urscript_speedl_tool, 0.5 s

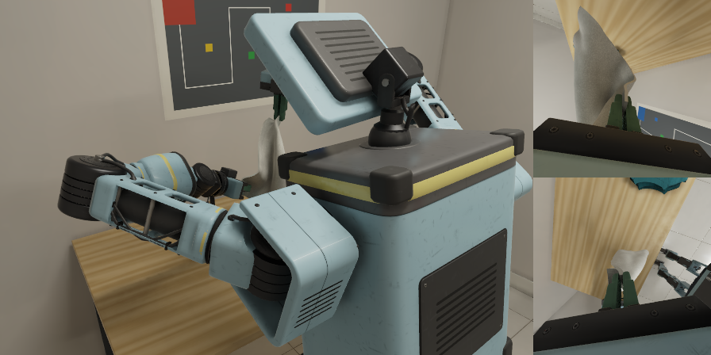R 33 256 1068, -8 99 13, 91 12 -40, 6. L -68 452 1013, 52 42 74, -80 -6 60, 3. Base. Camera 779, -1 39 92, 100 2 0

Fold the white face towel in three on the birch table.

speedl(in_tool([0.012, -0.006, 0.053, -0.07, -0.02, 0.23]), a=5) # right
rq_move(239) # right
speedl(in_tool([0.009, 0.035, -0.056, 0.12, 0.50, 0.11]), a=5) # left
rq_move(255) # left
set_base([0.000, 0.000, 0.000])
